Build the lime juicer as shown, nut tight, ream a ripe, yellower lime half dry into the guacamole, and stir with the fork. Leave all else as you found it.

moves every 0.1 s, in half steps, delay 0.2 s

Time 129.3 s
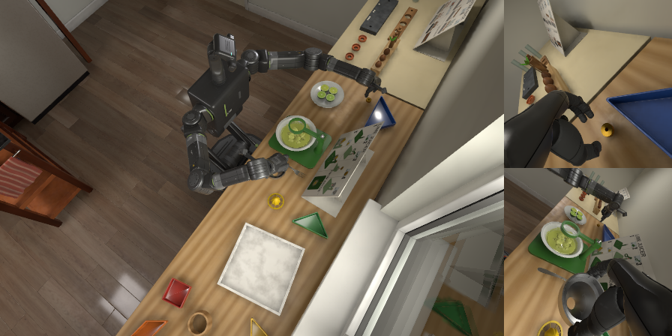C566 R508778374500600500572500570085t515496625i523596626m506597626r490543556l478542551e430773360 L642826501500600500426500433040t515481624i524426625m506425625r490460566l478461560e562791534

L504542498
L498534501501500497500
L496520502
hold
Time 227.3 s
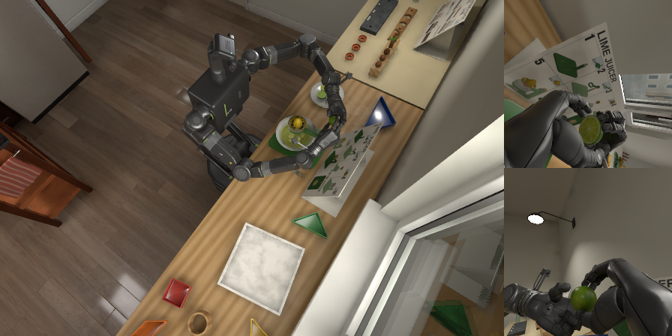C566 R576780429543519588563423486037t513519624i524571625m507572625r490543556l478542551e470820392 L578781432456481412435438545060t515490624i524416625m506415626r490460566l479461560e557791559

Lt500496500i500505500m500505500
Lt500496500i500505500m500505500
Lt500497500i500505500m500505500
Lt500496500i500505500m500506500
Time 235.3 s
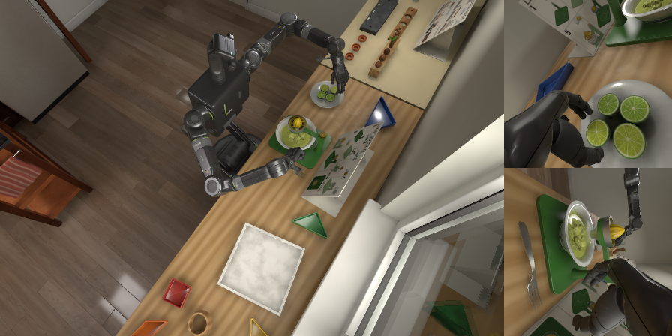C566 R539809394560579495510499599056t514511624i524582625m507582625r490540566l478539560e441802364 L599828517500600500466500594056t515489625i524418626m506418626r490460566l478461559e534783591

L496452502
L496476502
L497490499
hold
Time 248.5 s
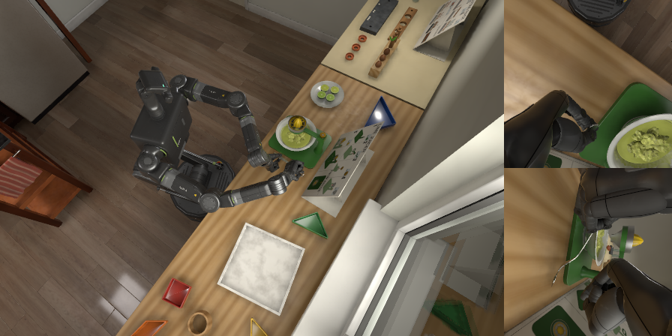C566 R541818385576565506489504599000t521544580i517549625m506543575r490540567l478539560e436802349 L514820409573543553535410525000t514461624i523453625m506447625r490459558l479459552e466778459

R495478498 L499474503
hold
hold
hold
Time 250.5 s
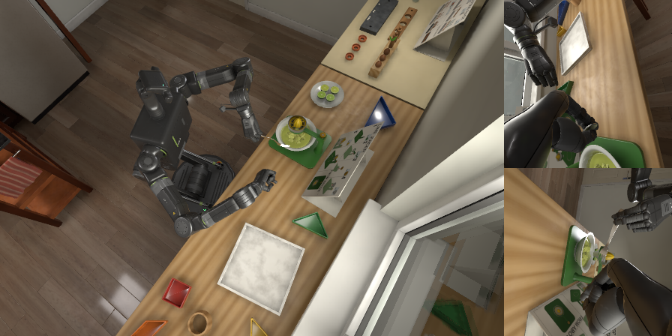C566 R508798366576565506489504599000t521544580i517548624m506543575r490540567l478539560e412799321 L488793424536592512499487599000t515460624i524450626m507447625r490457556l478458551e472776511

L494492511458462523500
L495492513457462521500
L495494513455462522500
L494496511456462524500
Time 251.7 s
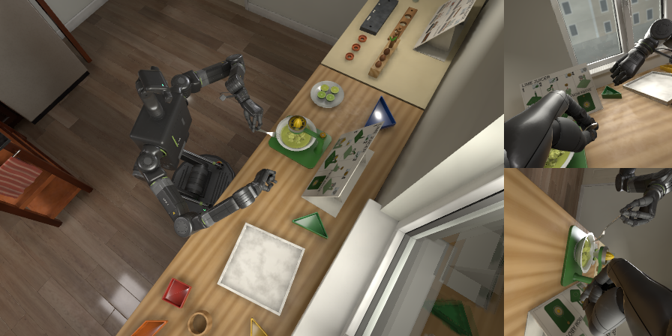C566 R508798366576565506489504599000t521544580i517548624m506543575r490540567l478539560e411799321 L485788432503582443421537549000t515460624i524451625m505447624r490457556l478458551e460797539

L509476544482484528500
L505480531487488519500
L500490515
L498494505499498503500
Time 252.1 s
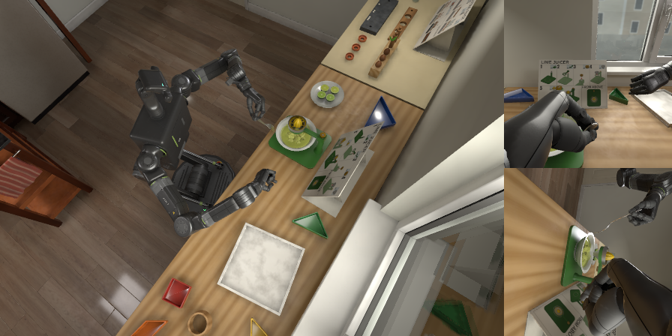C566 R508798366576565506489504599000t521544580i517548624m506543575r490540567l478539560e412799321 L488782442494572431408523532000t515460624i524451625m505447624r490457556l478458551e453796548

L497498499
hold
hold
hold
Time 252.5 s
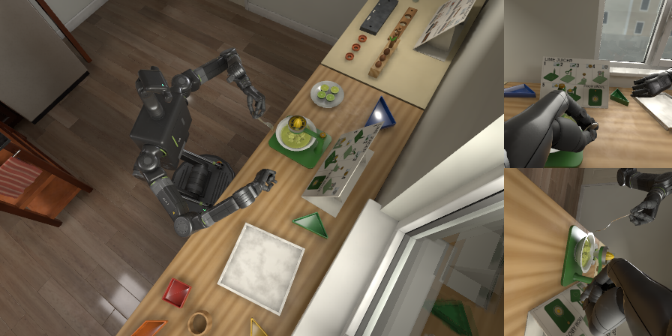C566 R508798366576565506489504599000t521544580i517548624m506543575r490540567l478539560e412799321 L488781443493571430407521530000t515460624i524451625m505447624r490457556l478458551e452796549

hold
R497498497 L497498499
L497498497t504479491
hold
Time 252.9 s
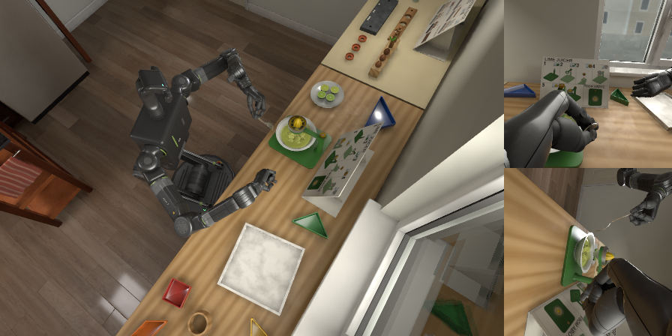C566 R508798366576565506489504599000t521544580i517548624m506543575r490540567l478539560e412799321 L488781443493571430407521530000t515460624i524451625m505447624r490457556l478458551e452796549

hold
hold
L522508506495498498500
L545520509490498493500
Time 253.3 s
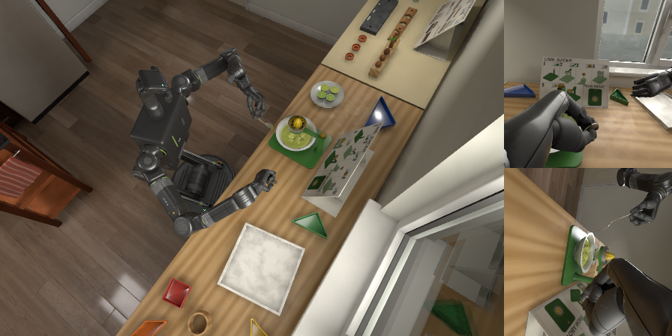C566 R508798366576565506489504599000t521544580i517548624m506543575r490540567l478539560e411799321 L488781443493571430407521530000t515460624i524451625m505447624r490457556l478458551e452796549

L561530510488498492500
L558532507490498493500
L550536504494498496500
L539538500497498497500
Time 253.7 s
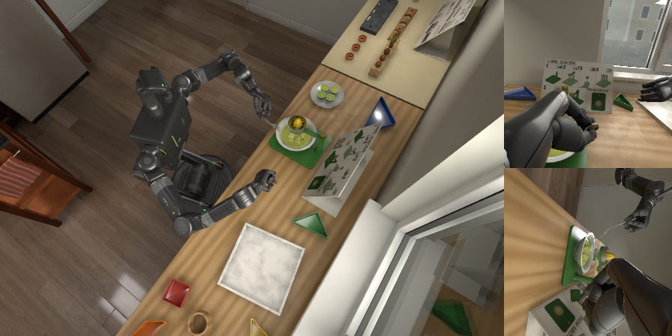C566 R508798366576565506489504599000t521544580i517548624m506543575r490540567l478539560e411799321 L497785444496567425407526528000t515460624i524451625m505447624r490457556l478458551e450800550

L531540497
L526538495
L516534478499500494500
L509534461499500487500
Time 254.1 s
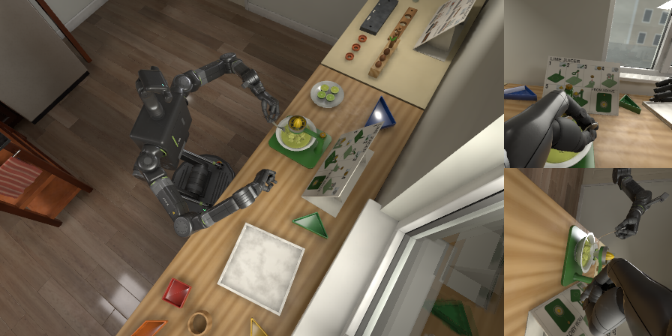C566 R508798366576565506489504599000t521544580i517548624m506543575r490540567l478539560e411799321 L505794444498565424408528526000t515460624i524451625m505447624r490457556l478458551e449804549

L507540462499500478500e505530481
L513546479499498472500e490532493
R498496501 L517546504498498470500
L516540526497500473500
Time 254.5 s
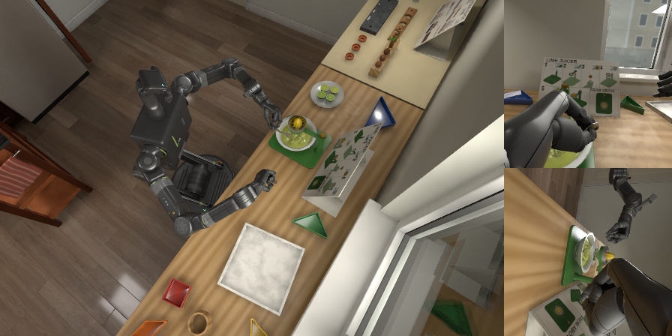C566 R508798366576565506489504599000t521544580i517548624m506543575r490540567l478539560e411799321 L509802438505565424411537526000t515460624i524451625m505447624r490457556l478458551e451810546

L512524547498500481500i497507497m501504499
R498498501 L507506556499500494500
L497488552500500509500
L487476541500500520500
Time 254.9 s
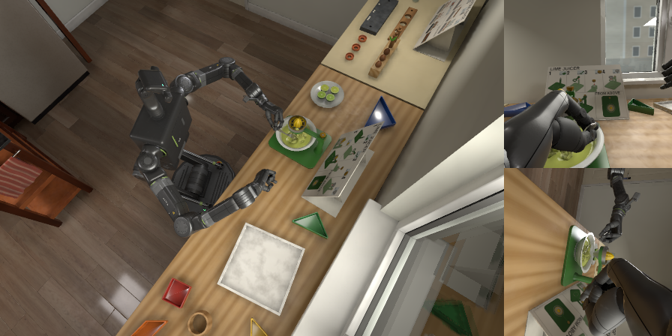C566 R508798366576565506489504599000t521544580i517548624m506543575r490540567l478539560e411799321 L512809443515562423418551525000t515460624i524451625m506447625r490457556l478458551e445813550

L480468520501500528500t503485494i499503498m499503498
L479468498503500531500
L479472472502500525500t504482493i499504498m499504498
L484482454503500516500t504483493
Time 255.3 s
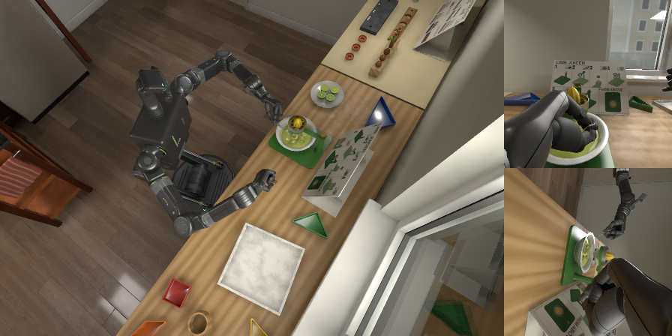C566 R508798366576565506489504599000t521544580i517548624m506543575r490540567l478539560e411799321 L510804450506564423411538525000t515460624i523451625m506446625r490457556l478458551e442806556

L491494445502500504500t504484494i499503499
L498504446500500491500m500504498
L506516460497500479500
L513524479499500472500
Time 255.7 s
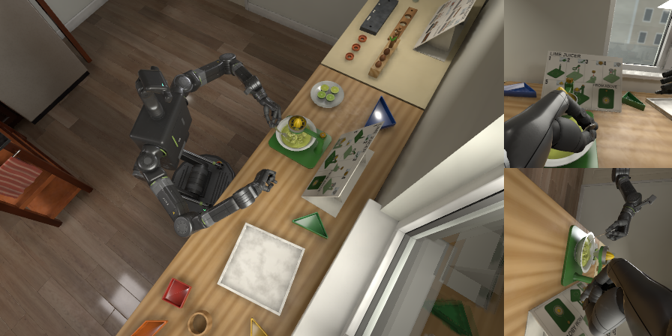C566 R508798366576565506489504599000t521544580i517548624m506543575r490540567l478539560e411799321 L507802441500565424408530526000t515460624i523450625m506446625r490457556l478458551e448806550

L518530505498500470500t503484494i499505498
L518526527499500472500t503483493i499506497
L514516546499500483500t503482492e470486537
L507502556t503483493i499504498
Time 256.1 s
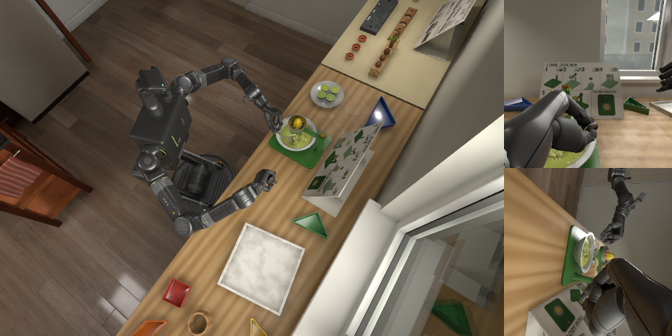C566 R508798366576565506489504599000t521544580i517548624m506543575r490540567l478539560e411799321 L510807438511563423415546526000t515460624i523450625m506446625r490457556l478458551e448812547

L497488552500500509500t503484494
L487478541500500520500
L480468520501500528500
L477468497503500531500i499502499
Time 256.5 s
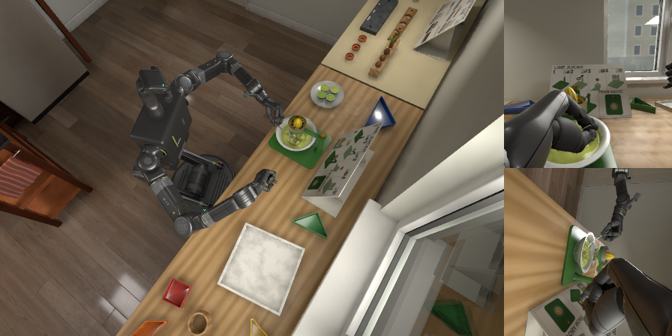C566 R508798366576565506489504599000t521544580i517548624m506543575r490540567l478539560e411799321 L512807448512563423415547525000t515459624i523451625m506446625r490457556l478458551e443807555

L479472472502500525500t504483494i499503499m499505498
L484482454501500517500t504482493i499504498m499506497
L492494447502500504500t504480492i498506498m499507497
L498504446500500491500t503486495i499504498m500504498
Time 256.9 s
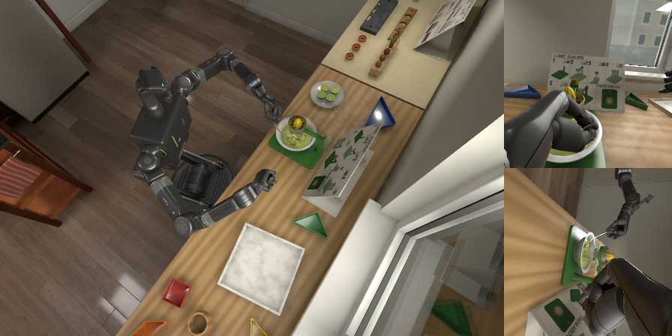C566 R508798366576565506489504599000t521544580i517548624m506543575r490540567l478539560e411799321 L508802447500565424408531526000t515459624i523450625m506446625r490457556l478458551e444802555

L506518460497500479500
L514526477497502473500t503485494m500504498
L517528504498500470500
L516526526499500472500t503486494m500503499
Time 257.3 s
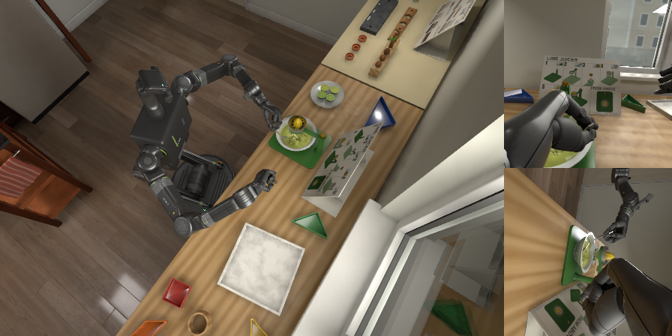C566 R508798366576565506489504599000t521544580i517548624m506543575r490540567l478539560e412799321 L508804438505564424411537525000t515459624i524450625m506446624r490457556l478458551e450807548

L514516546t503484494m500504499e470488535
L507504556t503486495e470466542
L497486552500500509500i499503499
L487476541500500520500
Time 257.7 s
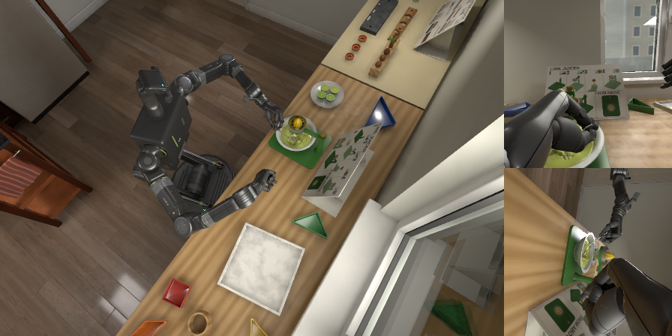C566 R508798366576565506489504599000t521544580i517548624m506543575r490540567l478539560e411799321 L512808443514562423417550526000t515459624i524451625m506446625r490457556l478458551e446809551

L480468520501500528500t503485494m500506497
L477470497502500530500t503486495m500505498
L479474472502500525500
L484482454501500517500
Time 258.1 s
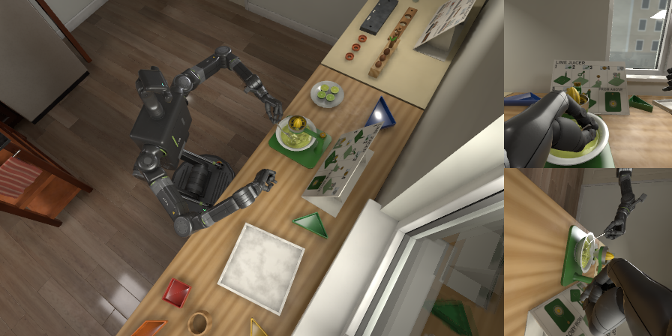C566 R508798366576565506489504599000t521544580i517548624m506543575r490540567l478539560e411799321 L509804450506564423411538525000t515458624i524451625m507446625r490457556l478458551e442801557

L491492445500502504500
L498504446499502492500
L508518459500500480500
L514526477499500472500t503485494m499506497
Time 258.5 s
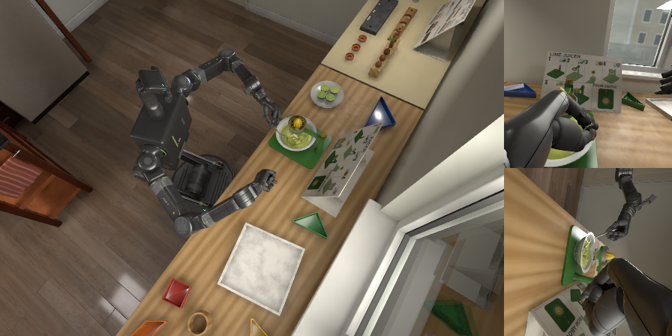C566 R508798366576565506489504599000t521544580i517548624m506543575r490540567l478539560e411799321 L507802441500565424408530526000t515459624i524450626m507446625r490457556l478458551e448801552

L517528504498500470500t503484493i498505498e487522506
L517524528497500473500t504482492i498506497m499507497e475510522
L512514547497500484500t504481492e469492533
L506504554t504484493i499504498m500506497e469474538
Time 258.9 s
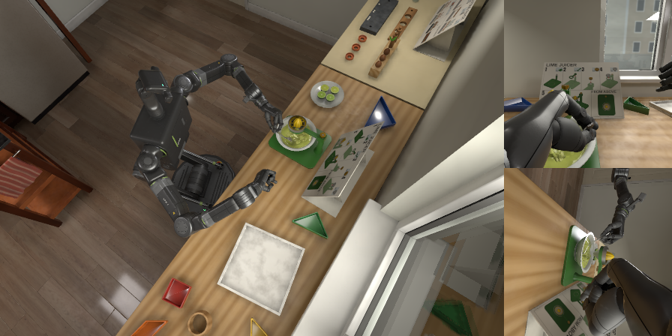C566 R508798366576565506489504599000t521544580i517548624m506543575r490540567l478539560e412799321 L511807438511563423415546526000t515459624i524450625m506446625r490457556l478458551e449807549

L497490552500500509500t503485495i499503499m500505498
L488476542503500521500t503486495i499502499
L479468518503500527500t504485494
L477468497502500530500m499506497
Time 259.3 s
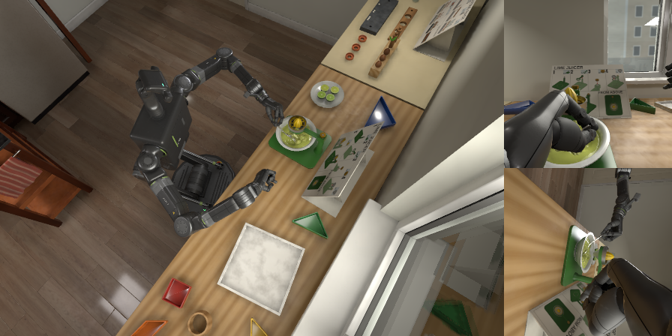C566 R508798366576565506489504599000t521544580i517548624m506543575r490540567l478539560e411799321 L512807449512562423416547525000t515459624i523451625m506446625r490457556l478458551e443802556

L479474472502500525500t503486495
L484480454502500519500t503486494
L491494445500500504500t503486495
L498504446500500491500m500505498
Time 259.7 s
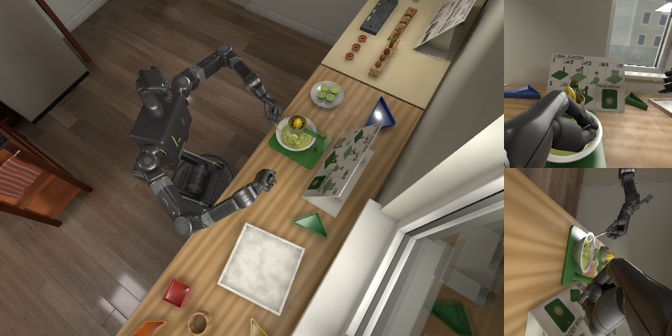C566 R508798366576565506489504599000t521544580i517548624m506543575r490540567l478539560e411799321 L508802447500565424408531526000t514459624i523451625m506446625r490457556l478458551e444797556

L506518460499500478500
L514524477499500472500t504485494
L517528504496500471500
L518526525497500473500t504483493i499504498m500506497
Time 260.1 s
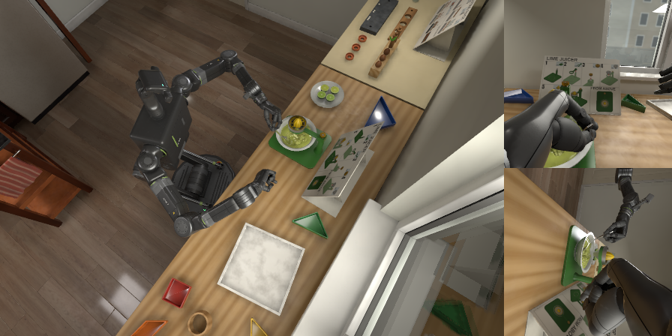C566 R508798366576565506489504599000t521544580i517548624m506543575r490540567l478539560e412799321 L508804438505565424411537526000t514459624i523451625m506446625r490457556l478458551e450801550

L514518546497500484500t504482492i499505498m500507497
L506504554t504481492
L497488552500500509500t504484493i499503498m499506497
L487476541503500521500t503486495i499501499m499505497e482444530
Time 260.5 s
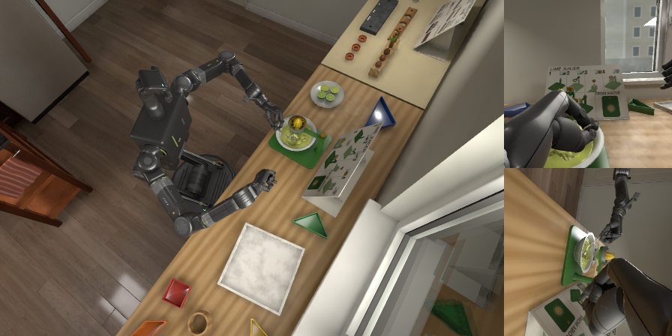C566 R508798366576565506489504599000t521544580i517548624m506543575r490540567l478539560e411799321 L512808443514562423418551525000t515459624i524452625m506446625r490457556l478458551e446805552

L481468521503500527500m499506497
L478468499502500530500m500505498
L479474472502500525500
L484480454502500519500
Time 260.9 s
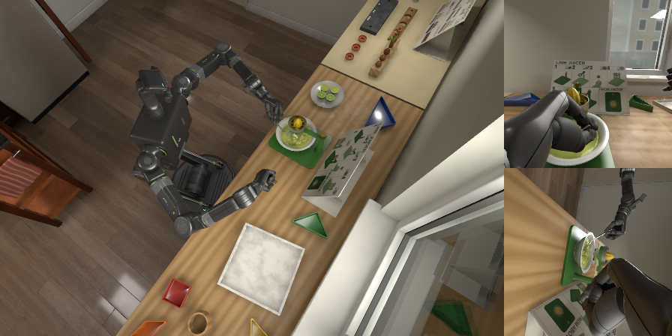C566 R508798366576565506489504599000t521544580i517548624m506543575r490540567l478539560e411799321 L510804450506564423411539525000t514459624i523451625m505446625r490457556l478458551e442796558

L491494445500502504500
L496502447499502494500
L498504466499500492500
L498500486
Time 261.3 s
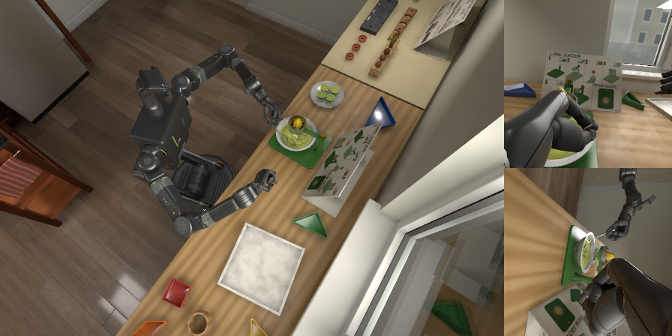C566 R508798366576565506489504599000t521544580i517548624m506543575r490540567l478539560e412799321 L507802441499565424408530526000t514459624i523451625m506446625r490457556l478458551e448795553

hold
hold
hold
hold
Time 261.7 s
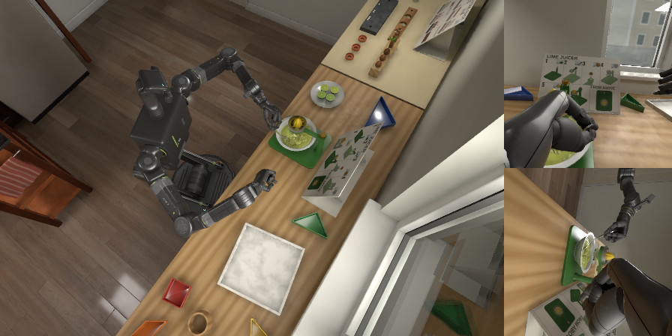C566 R508798366576565506489504599000t521544580i517548624m506543575r490540567l478539560e412799321 L507802438502565424409533526000t514459624i523451625m506446625r490457556l478458551e450798551

hold
hold
L507512497499500487500
L517524499498500475500
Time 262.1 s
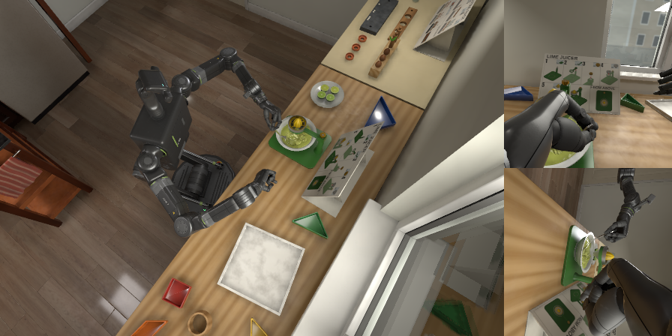C566 R508798366576565506489504599000t521544580i517548624m506543575r490540567l478539560e411799321 L507802438502565424409533526000t514459624i523451625m506446625r490457556l478458551e450798551

L522532515498502470500t504485494
L522526536498502475500t504483493i499503498m500506497
L518516556498500486500t504482492i499504498m500507496e467486534
L511506565t504481492m499508496e465468539
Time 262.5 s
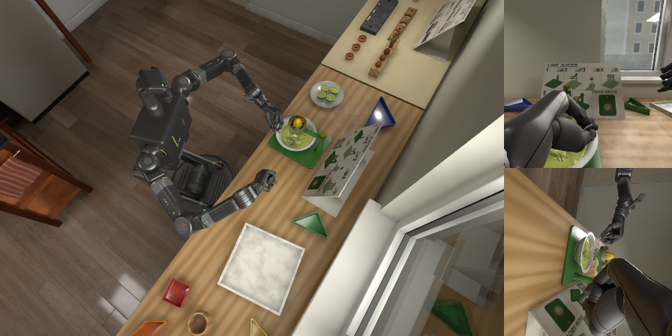C566 R508798366576565506489504599000t521544580i517548624m506543575r490540567l478539560e411799321 L511807440511563423415547526000t514459624i523451625m506446625r490457556l478458551e449801551

L499488557501500508500e473448534
L488476542502500519500m499509496e479448527
L479466518501500528500e492458512
L477470497503500531500t504484494i500502499m500508497
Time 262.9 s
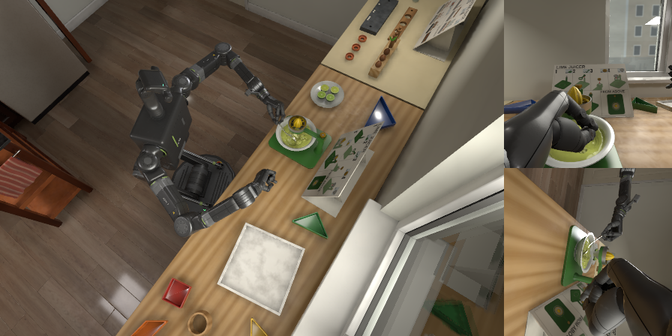C566 R508798366576565506489504599000t521544580i517548624m506543575r490540567l478539560e411799321 L513807452511563423416547526000t514458623i523452625m505446625r490457556l478458551e442796558

L479474472503500527500t504487495i500500499m500506497
L484482454503500516500
L491494445502500504500
L498506446500500491500
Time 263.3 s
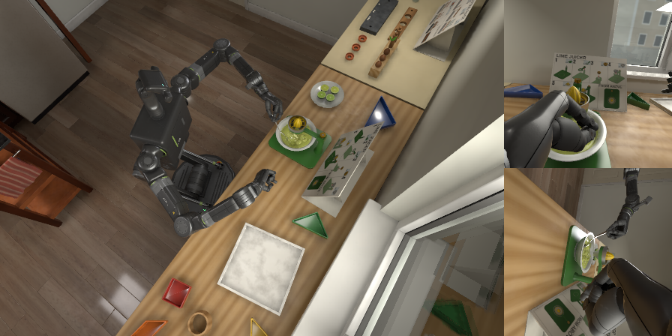C566 R508798366576565506489504599000t521544580i517548624m506543575r490540567l478539560e412799321 L509802450500565424408530526000t514458623i524452625m506446625r490457556l478458551e443790559

L507516457497500479500
L514524477497500473500t503486495
L517528504496500471500t503484494i499503499m500507498
L518526527498500475500t503482492m500507497
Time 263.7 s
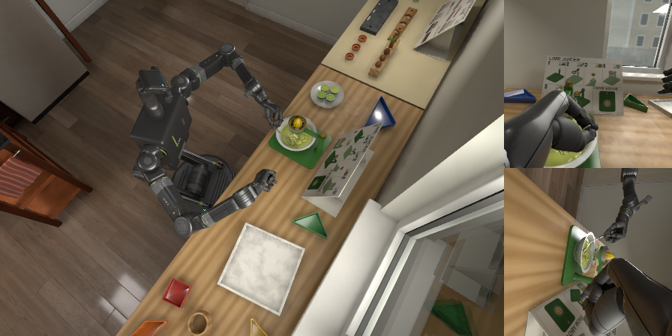C566 R508798366576565506489504599000t521544580i517548624m506543575r490540567l478539560e412799321 L510804441505564424411538526000t515458624i523451625m506446624r490457556l478458551e449793553

L512516547499500483500t503481492m499508497
L506504554499500494500i499504498m499508496
L496490550500500509500
L487476541501500522500e478440525
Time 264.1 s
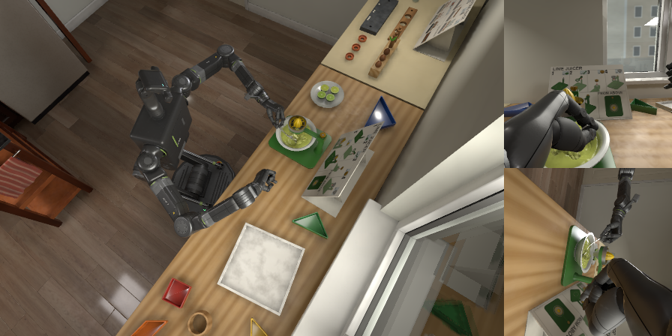C566 R508798366576565506489504599000t521544580i517548624m506543575r490540567l478539560e412799321 L513809447515562423418551525000t515458623i523451625m506446625r490457556l478458551e446797555

L480468520501500528500e490446513
L477468497502500530500
L478476470503502527500m499510496
L484482453504502518500
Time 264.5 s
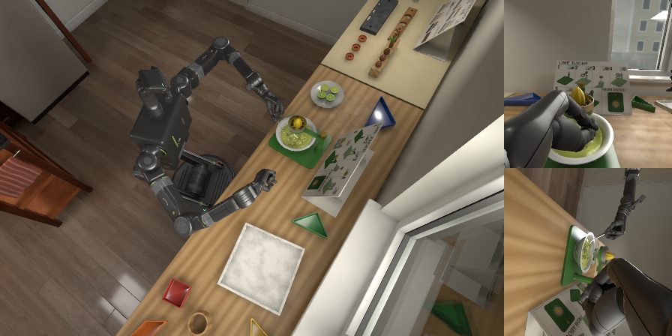C566 R508798366576565506489504599000t521544580i517548624m506543575r490540567l478539560e411799321 L511804453506564423411539525000t515457623i524452625m506446625r490457556l478458551e441788560

L491494445502500504500
L498506446499500492500
L507518457498500481500m500509496
L514526477497500473500i499503499
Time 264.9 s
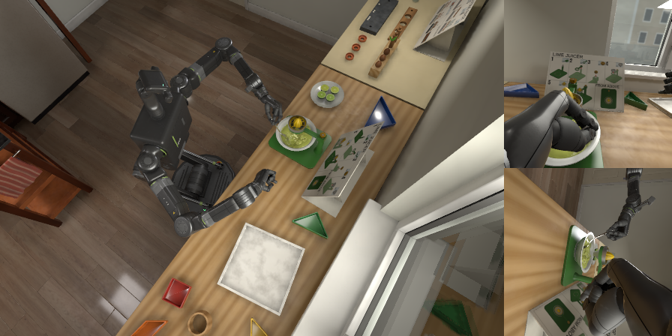C566 R508798366576565506489504599000t521544580i517548624m506543575r490540567l478539560e412799321 L509802445500565424408530526000t515458623i524452625m505447625r490457556l478458551e446786556

L517528504498500470500t503481492
L518528525497500473500
L514518546497500484500
L506508554500500496500
